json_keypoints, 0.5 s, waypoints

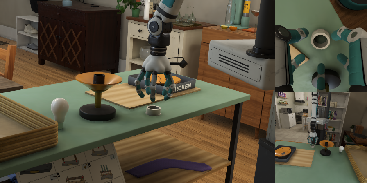R 467 236 76, -1 0 -100, -38 92 0, 79, tips 0 -52 147, 43 -14 146, 27 37 146, -26 36 147, -43 -14 146. Camera -991 922 554, 88 -37 -28, -37 -93 7
{"arm": {"points": [467.6, 235.4, 196.0, 485.9, 190.0, 75.8, 448.0, 281.3, 76.2], "thumb": [0.0, -51.8, 146.6], "index": [43.3, -14.2, 146.3], "middle": [26.7, 36.7, 146.3], "ring": [-26.3, 36.5, 146.5], "little": [-43.4, -14.1, 146.1]}}

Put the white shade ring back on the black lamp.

{"arm": {"points": [468.4, 234.8, 180.7, 484.7, 194.0, 60.6, 450.9, 276.0, 60.9], "thumb": [0.0, -42.6, 146.5], "index": [39.4, -12.9, 146.2], "middle": [24.4, 33.9, 146.3], "ring": [-24.3, 33.1, 146.0], "little": [-39.5, -12.8, 146.0]}}
